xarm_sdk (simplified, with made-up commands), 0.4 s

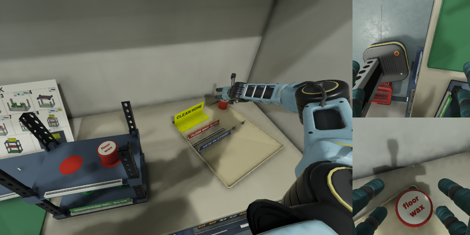R 593 -652 961, 65 -43 -62, -56 -83 -1, 60, tips 19 -38 131, 19 38 131, -19 38 131, -19 -38 131. L 332 403 1105, -2 -8 -100, 99 -17 0, 112, tips 19 67 131, 19 -66 131, -19 -66 131, -19 66 131. Base. Head -32 44. Camera 123 -44 1486, 61 -38 -70, -53 -85 0
right.set_servo_cartesian([593.1, -651.6, 960.9, -179.3, -51.6, -34.6])
right.set_gripper_position(455)
right.move_thumb(18.8, -38.0, 131.2)
right.move_index(18.6, 38.0, 130.8)
right.move_middle(-18.6, 38.3, 131.1)
right.move_ring(-18.6, -37.8, 130.6)
left.set_servo_cartesian([331.5, 403.4, 1105.4, -179.9, 4.7, 80.4])
left.set_gripper_position(850)
left.move_thumb(18.6, 66.5, 130.8)
left.move_index(18.6, -66.3, 131.0)
left.move_middle(-18.6, -66.0, 130.9)
left.move_ring(-18.6, 66.4, 130.9)
base.move(0.0, 0.0, 0.0)
head.move(-31.9, 44.1)

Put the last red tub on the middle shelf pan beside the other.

right.set_servo_cartesian([593.4, -653.8, 956.3, -179.4, -51.7, -34.7])
right.move_thumb(18.8, -38.7, 131.4)
right.move_index(18.6, 38.3, 130.8)
right.move_middle(-18.6, 39.0, 131.1)
right.move_ring(-18.6, -38.4, 130.6)
left.set_servo_cartesian([331.3, 403.7, 1105.3, -179.9, 4.8, 80.4])
left.move_thumb(18.6, 67.0, 130.9)
left.move_index(18.6, -65.9, 131.2)
left.move_middle(-18.6, -66.6, 131.0)
left.move_ring(-18.6, 66.4, 131.0)
base.move(0.0, 0.1, 0.0)
